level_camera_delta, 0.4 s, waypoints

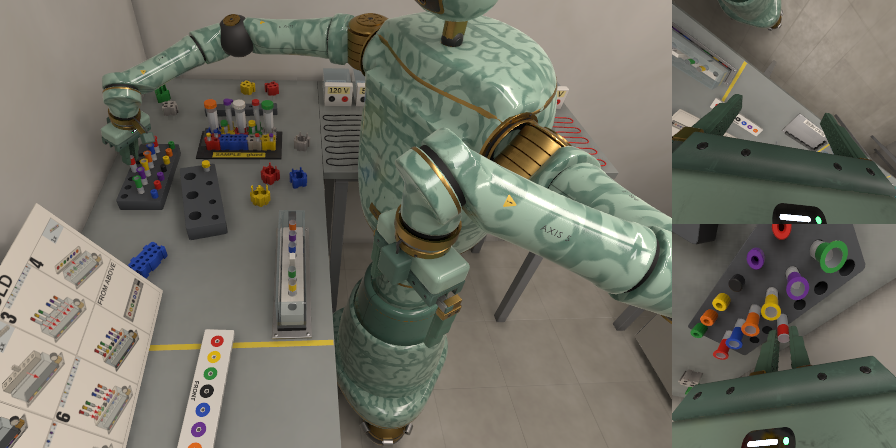R -495 731 925, -22 97 11, -44 0 -90, 15. L 114 478 331, 0 100 0, 50 0 -87, 110. Base. Camera 805, 4 72 70, 100 -5 0

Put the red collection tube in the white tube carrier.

R514367485500503500497 L500500500 B500500500
